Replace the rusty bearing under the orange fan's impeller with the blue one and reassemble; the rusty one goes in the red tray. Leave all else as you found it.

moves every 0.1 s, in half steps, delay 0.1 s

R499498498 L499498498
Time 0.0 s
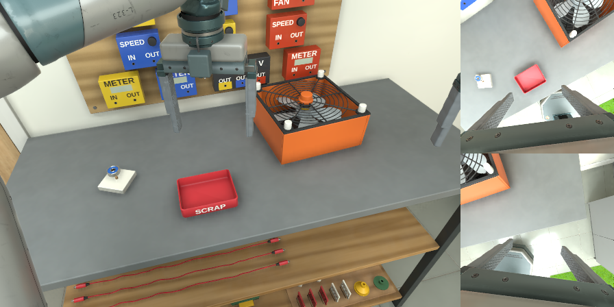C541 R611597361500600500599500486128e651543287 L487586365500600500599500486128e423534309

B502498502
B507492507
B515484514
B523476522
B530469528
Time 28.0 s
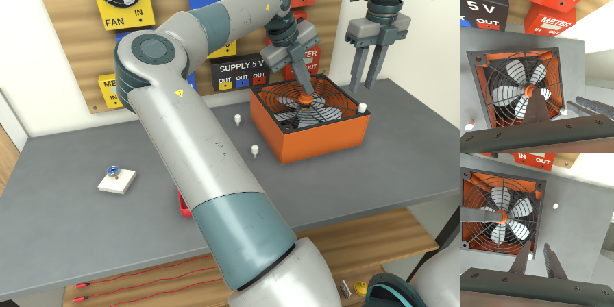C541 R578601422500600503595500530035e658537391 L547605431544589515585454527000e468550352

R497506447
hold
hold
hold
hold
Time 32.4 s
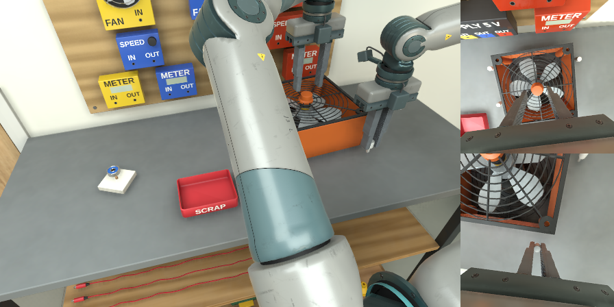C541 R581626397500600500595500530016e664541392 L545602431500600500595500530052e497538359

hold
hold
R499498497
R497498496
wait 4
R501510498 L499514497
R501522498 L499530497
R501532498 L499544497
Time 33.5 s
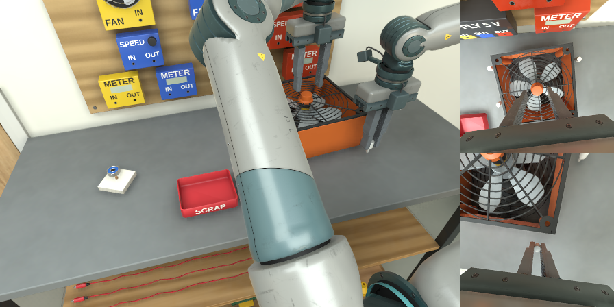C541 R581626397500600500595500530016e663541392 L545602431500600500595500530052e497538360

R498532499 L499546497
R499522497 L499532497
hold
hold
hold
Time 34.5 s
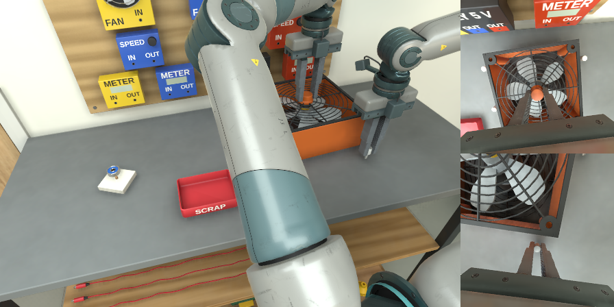C541 R581631397500600500595500530016e663543394 L545610431500600500595500530031e495541361

R499500497500500500519 L499490497500500500490
L499474497500500500490
R499494497 L483460494e502484492
R499480497 L454452490
R499462497 L415454482502502501500
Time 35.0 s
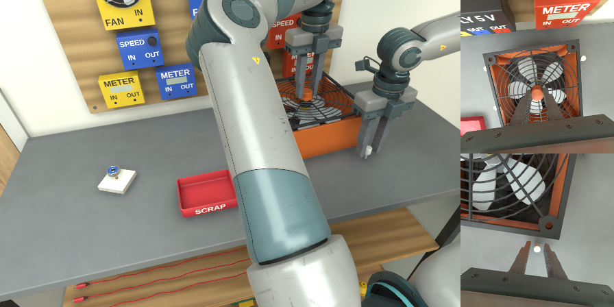C541 R581631397500600500595500530035e663543394 L544607430500600500595500530031e496540360

R498446499e503478486 L384464477500504500500
R495432502e500472482 L361476473
R489416508e495466479 L352486473500504500500
R473408522500500500514 L351494472
R454406542 L349502471500504500500e408514451
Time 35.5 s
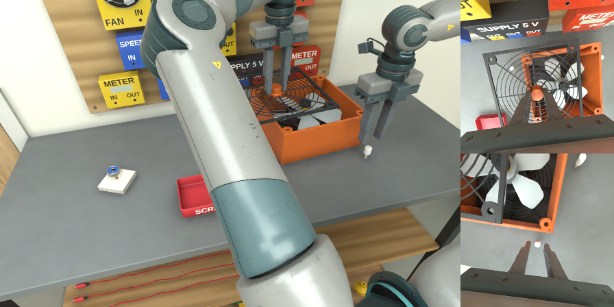C541 R580619398500600500595500530035e664539391 L521601426500600500596499528031e481538352

R432416560 L349510471
R417434577 L351516472499504502500
R405454587e390504519 L353526471
R400472593e380514520 L355534472499504502500
R399488595e376524520 L359546474
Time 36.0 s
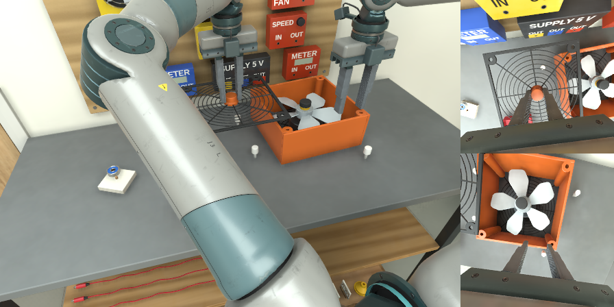C541 R563605413500600499595500530049e646536392 L488605421500600500597500525031e459543340

R400500595e373536521 L365558475
R410510585e383542519 L378576476500502500500
R429516570e403538514 L396594479
R452516545 L423598484
R476510526 L453588487
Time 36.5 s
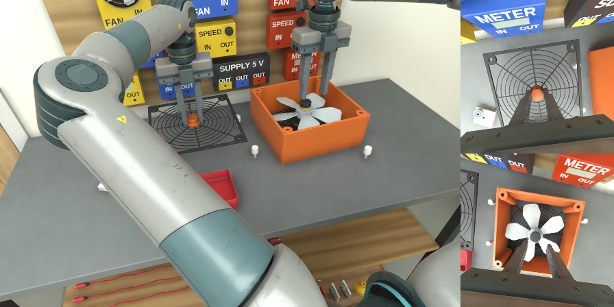C541 R547606428500600499595500530049e627541395 L466618417501600500597499524031e448550334

L477566493
hold
L499514497
L501502498500502500500
hold
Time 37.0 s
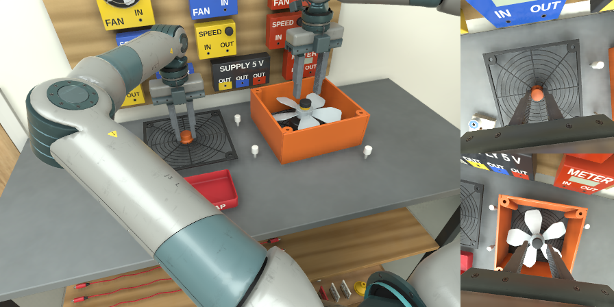C541 R545607431500600500595500530049e623543395 L461629416500600500597500524031e443557332

hold
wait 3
R505498498 L506494501
hold
hold
hold
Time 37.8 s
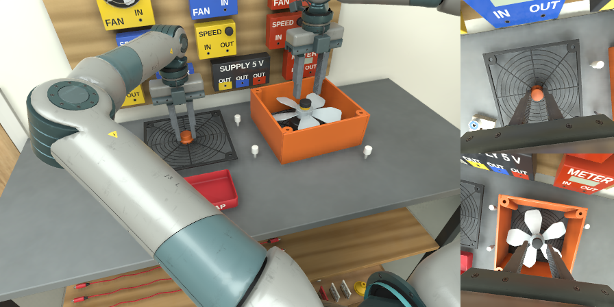C541 R545607431500600500595500530049e623543395 L461629416500600500597500523031e443557333

hold
L502510496
L502522496e502506505
L502530496502498501500
L503528499
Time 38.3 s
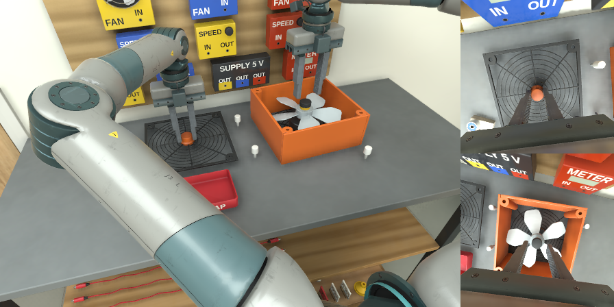C541 R545607431500600500595500530049e624543395 L462631416500600500597500523031e443558333

L503518499
L503510499500500500522
hold
hold
hold
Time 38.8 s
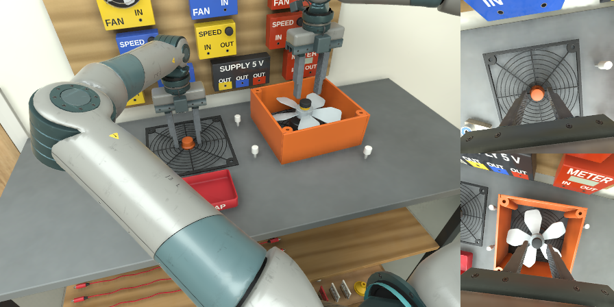C541 R545607431500600500595500530049e624543395 L462635416500600500597500524053e443558333

L504496497
L502486496
L502472496
L501456498
R504500497 L505442498
R501512498 L519430498504504502500
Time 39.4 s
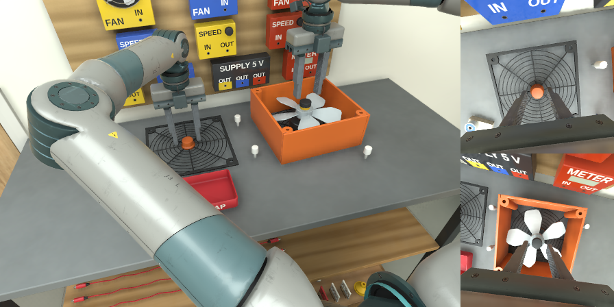C541 R545607431500600500595500530049e624543395 L462630416500600500597499524053e443557332

R501528498 L539420497506510501540
R501540498 L570418495513520500540e512460486
R503544499 L598424493519528498540e511460483
R504532497 L621434491523532498537e509464482
R502518496500500500460 L632444490524536496500e509470487
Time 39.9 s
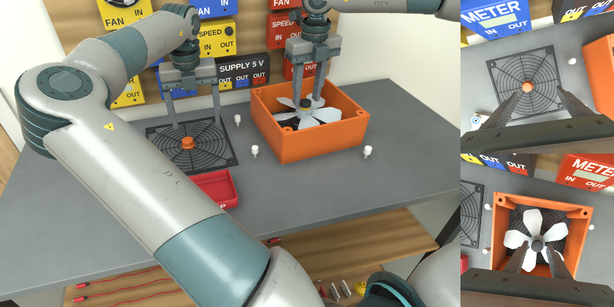C541 R545614431500600500595500530049e624546397 L475615416501600509599498511128e445549329

R501506498500500500460 L639454491527538496500e509476491
R501502498500500500466 L641460491527538496500e511478496
L644468490527538496500e513482502
L647470489527540496500e516484508
L647476489527540496500e518488513
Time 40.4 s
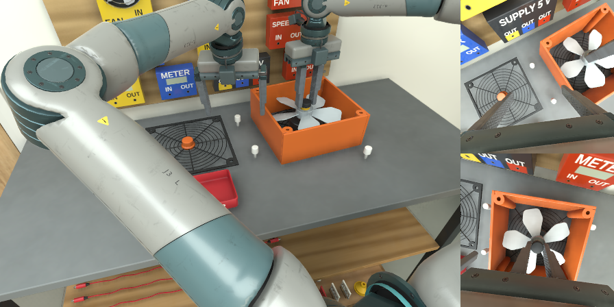C541 R545615431500600500595500530031e624546397 L500608414507597525599496487128e447545327

L649480490528540494500e522488518
L649486490528540494500
L643496487527538496500
L615512489522532496500
L582530492515522496500
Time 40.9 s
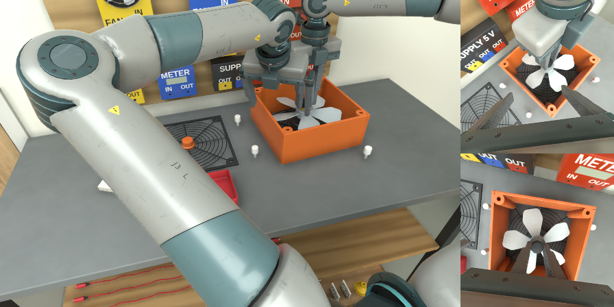C541 R545615431500600500595500530031e624546397 L528606412517590539592499461128e451542330

L547536497e507514521
L525536499
L512532499
L504526500500502500500
L504528502
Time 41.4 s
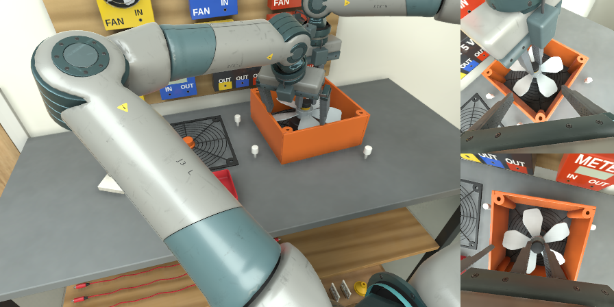C541 R545615431500600500595500530031e624546397 L536610412522588543589500454128e452543334

hold
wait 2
R503490499
R504476497
R504458497
R506438496
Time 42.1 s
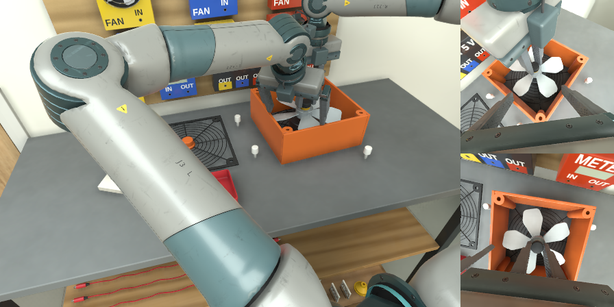C541 R545614430500600500595500530031e624546397 L536610412522588543589500454128e452543334

R529430492
R557438489
R595448481e592462486 L504518502
R621460473 L504506500
R636480470 L504488500
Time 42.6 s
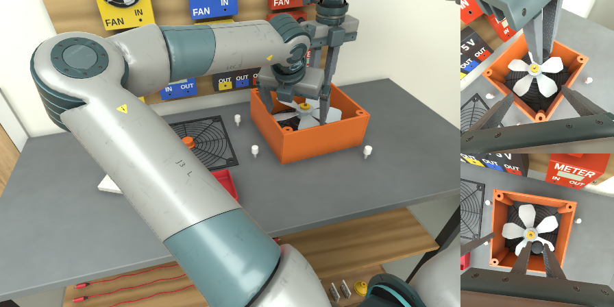C541 R554602428500600500595500530031e630540395 L536610412522588543589500454128e452543334

R642498466 L505470503497500501500
R643520465e641504486 L508458511493490501500
R639540464e637514486 L510456516486478502500
R624566466 L512468524479468503500
R608590472 L516484530476462504460e578466546
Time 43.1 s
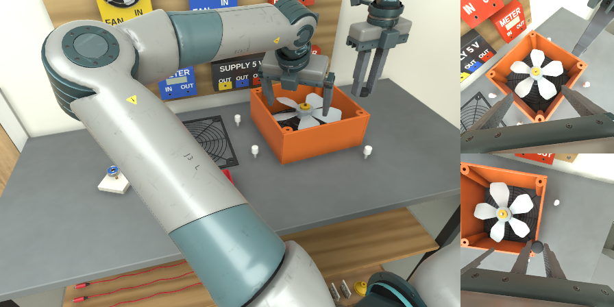C541 R582604422500600501595500530031e659538392 L537605414519590539592498460128e456541335

R582614479 L518496536474458503460e583474553
R560622483 L518502536472456502460e588480556
R535610488 L518506536471454504460
R520588492 L519508534471454504473
R509554496 L519510534471454504500
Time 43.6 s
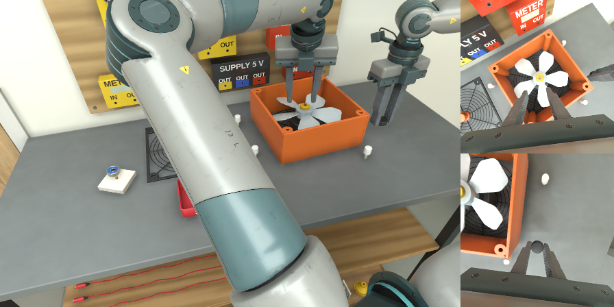C541 R596627419500600500595500530031e676549393 L541605422507597523600495492043e475535347

L519512534471454504500
L519512534472456502500
L520512532474458503500
L518512527479464503500
L514508521483470503500
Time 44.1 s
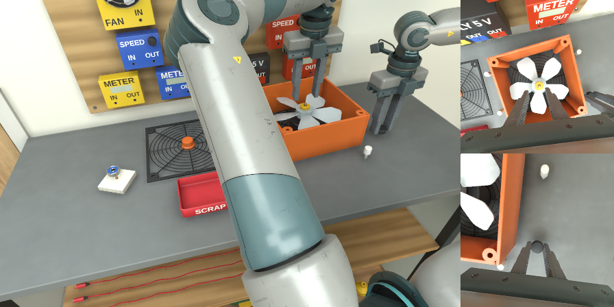C541 R597631419500600500595500530031e677551394 L545607429501600505598498522043e492538358

L508506511
R497498496
hold
hold
L499498497500500500500
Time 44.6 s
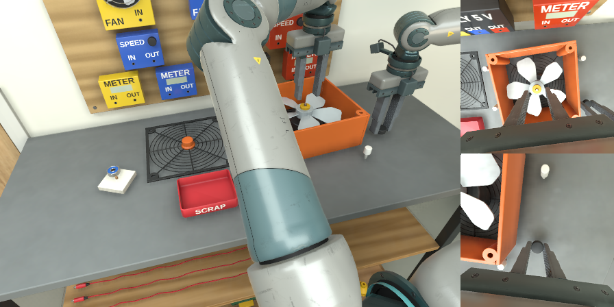C541 R596631419500600500595500530031e677551394 L546608431500600500595500530043e496540361

hold
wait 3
L496498498
R496498498 L495500497
hold
hold
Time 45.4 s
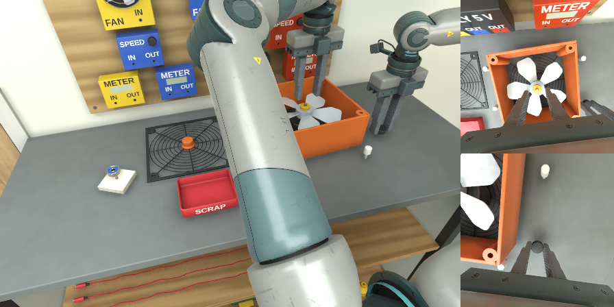C541 R596631419500600500595500530031e677551394 L545608431500600500595500530043e496540361

R497498496
L497498496
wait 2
R499510497 L499514497
R499520497 L499532497
R499528497e496510507 L499546497e496520512
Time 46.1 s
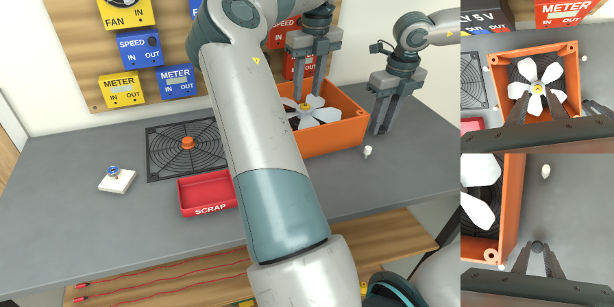C541 R596632419500600500595500530031e676552394 L545609430500600500595500530043e495541361

R498528499 L499548497e496520512
R498518499 L501534498e498514508
L500518496
R499502497
hold
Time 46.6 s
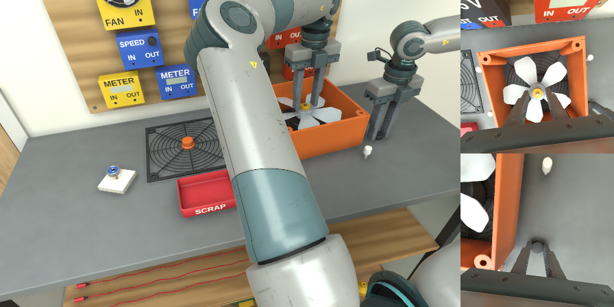C541 R596636419500600500595500530031e676552395 L545617430500600500595500530043e494543362

hold
R499500497500502500518 L498500499500500500460
L498498499500500500460
L499498497500500500463
L499498497
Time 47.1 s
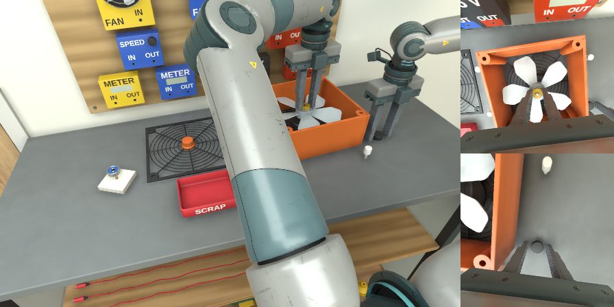C541 R596636419500600500596500529049e676553395 L545617430500600500595500530027e494543362

R499496497 L499496497
R499486497 L499484497
R500474500 L499468497
R500458500 L499448497
R498446499 L497436492
R499438497 L491428473
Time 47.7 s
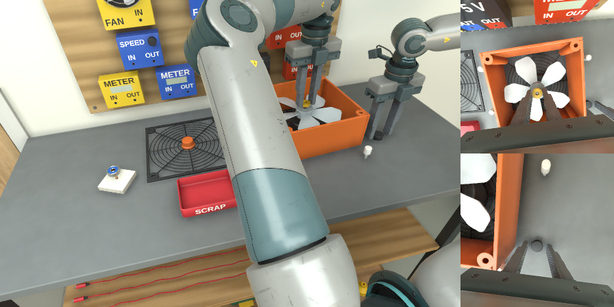C541 R596633419500600500596500529049e676552394 L545613430500600500595500530027e495542361

R499436497 L482426446e475458461
R499436497 L470432413e447448440
R496434498e491470487 L461442386e426446425
R489422499 L455464368e412454417
R477408502501498498514 L453486358e406464415
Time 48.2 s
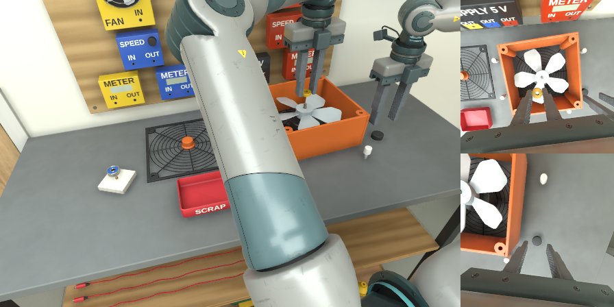C541 R596621419500600500596500529049e676547391 L542600420499600501595500530027e488533352

R448402510 L452518359e405480421
R416410516 L456546366e410494430
R385434523500500500500 L460578384e421512449
R367460529 L466604402e432526470
R357486531 L476624427e449538495
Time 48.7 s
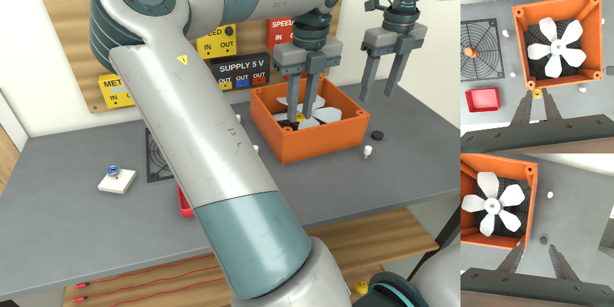C541 R583604422500600500595500530063e659538391 L532606392499600501595500530027e468529335

R354504532 L484630447498500499500e462544512
R355520530 L492616467e478544522
R362528529 L498592481e487538525
R383530524 L500556491e495526518
R411526518
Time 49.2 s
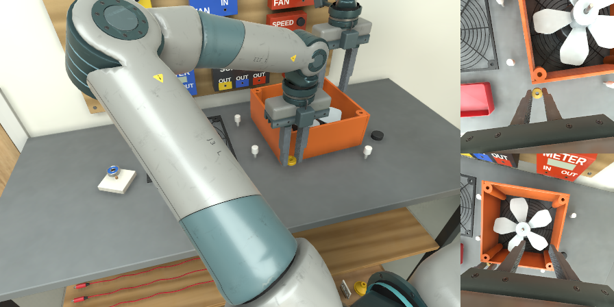C541 R554606428501600499595500530063e630541395 L529629384500600500595500530027e463536338

R445518511 L502508496
hold
hold
hold
hold
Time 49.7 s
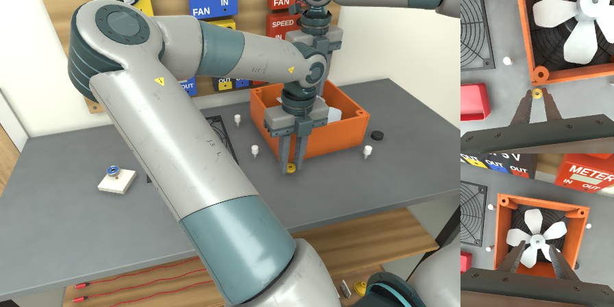C541 R545609430500600500595500530063e623544395 L529631383500600500595500530027e463536338

hold
hold
R504498500 L503498499
L504498500
hold
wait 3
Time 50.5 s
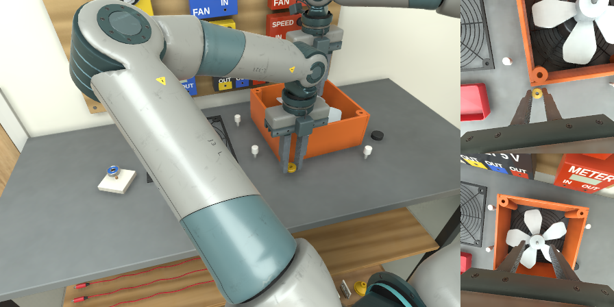C541 R545609431500600500595500530063e623544396 L530631384500600500595500530027e463536338

R503518499 L501512498
R503538499 L503524499
R503556499 L503532499
R501558498 L502530501
R502542496 L501520498
hold
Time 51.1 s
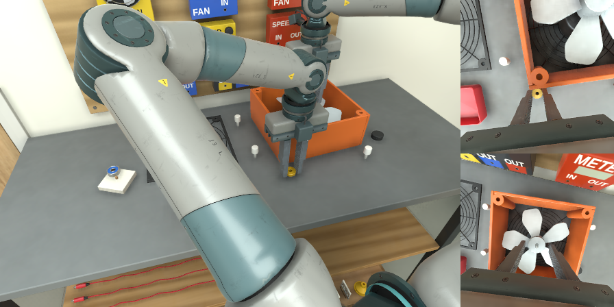C541 R545616431500600500595500530063e624547397 L530635384500600500595500530027e463538340

R502508496 L501504498
hold
hold
R501498498500500500460 L501500498500500500517
R501498498500500500460
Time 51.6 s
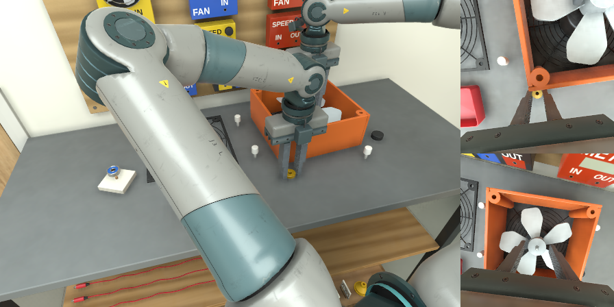C541 R545619431500600500595500530063e624548398 L530636384500600500595500530030e463539341

R501498498500500500460 L501500498
R501498498502500501490
R501490498502500501490 L501494498
R501476498500500500490 L501486498
R501456498500500500500 L501474498
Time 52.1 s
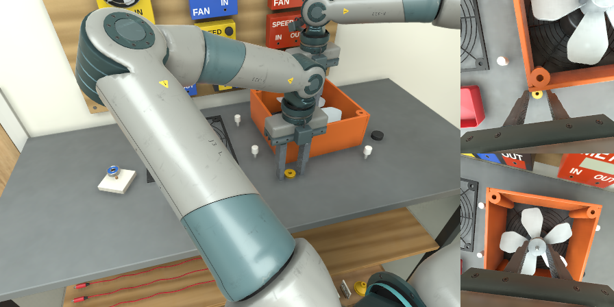C541 R545619431500600500595500530047e624548398 L530637384500600500595500530044e463539341

R501438498e489476486 L501460498e503484490
R503428499 L503444499e504478484
R504424497 L504424502500502500500e505470480
R517428502 L505404512500504500505e510468480
R545436509 L510388525500506500500e519468485
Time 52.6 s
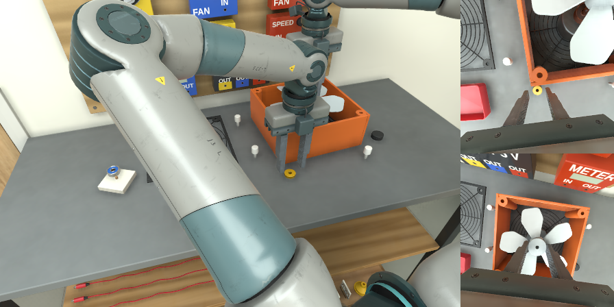C541 R545608431500600500595500530047e623543395 L530629384500600500595500530044e463535338

R580450518 L516382544500510500500e531472500
R613462525 L525388566500516500500e546482521
R632476531 L534408589500522500500e559494543
R640486533 L540436607500526500500e572510565
R643496532 L543464620500530500500e580524581
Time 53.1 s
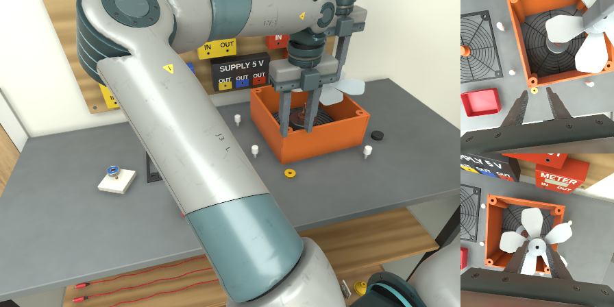C541 R560599434500600500595500530047e636539394 L533607393500600500597500522049e469530338

R643504532 L544488627500532500500e586538588
R643510532 L544506627502532501500
R641516531 L543522624502530501500
R641526531e604530494 L538528611502526501500
R637536531e598532491 L531530590502522501500
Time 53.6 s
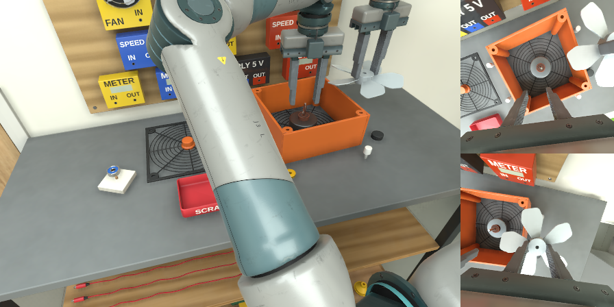C541 R588600441500600500595500530047e659542394 L541604418500600499600500502049e485536354

R633548529e594538491 L519524561502516501500
R625560527e589546491 L510514534
R612576523e581554496
R595594521e570560499
R569598514e552556504 L499500497503500499500
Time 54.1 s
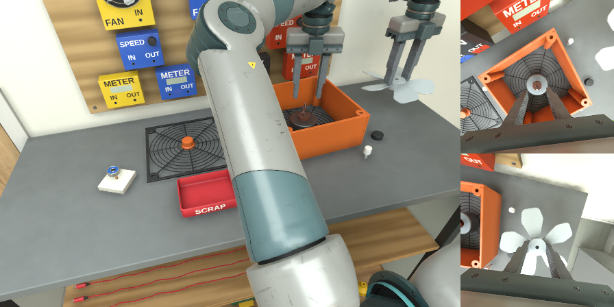C541 R614610448500600500595500530047e679549392 L546608431500600499600500491049e495543362

R543588508e533546505
R521564502
R509534500
hold
hold
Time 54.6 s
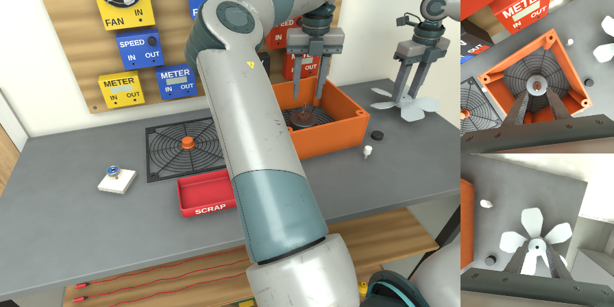C541 R624626450500600500595500530047e687558392 L546609431500600500600500491049e494543362

hold
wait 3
R496496496 L497498496
hold
hold
R496496498
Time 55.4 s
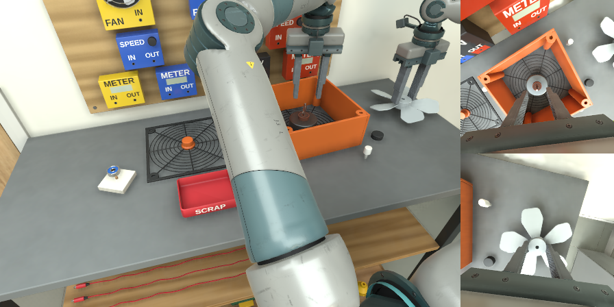C541 R624627450500600500595500530047e687558392 L545609430500600500600500491049e494543362

hold
hold
hold
R499510497
R499522497
R499530497
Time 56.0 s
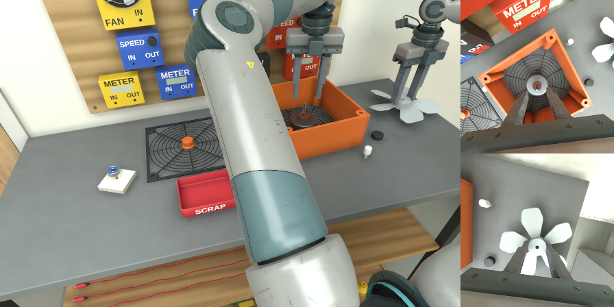C541 R623628450500600500595500530047e687558392 L545609430500600500600500491049e494543362

R499528497
R499520497
R500510496500500500516
hold
hold
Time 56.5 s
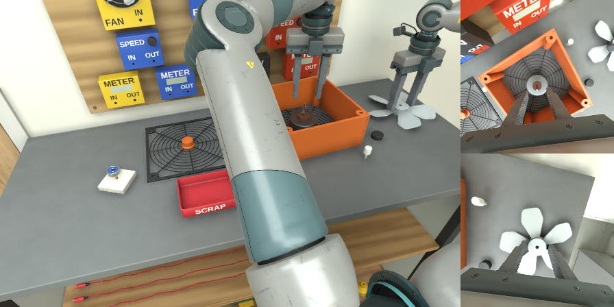C541 R623632450500600500595500530063e687560393 L545609430500600500600500491049e494543362

hold
L496498498
R498490499
R498480499
R496466498 L499498497
R496454496 L499500497
R485438490504494502500e490472493 L499516497
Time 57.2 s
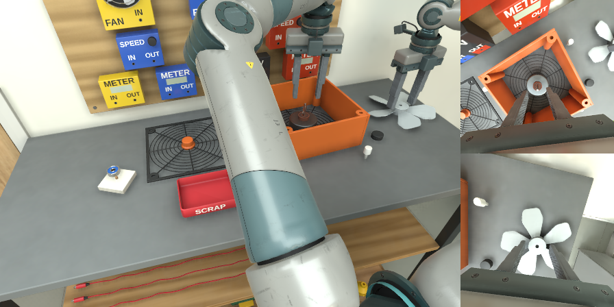C541 R623630450500600500595500530063e687560393 L545609431500600500600500491049e494543362

R466426483506488505540 L499538497
R439420469511478510540 L499566497
R414424457516468513540 L499584497
R400434450520462514526e489472490 L499580497e492536516
R393446446521460517500e487476494 L499566497
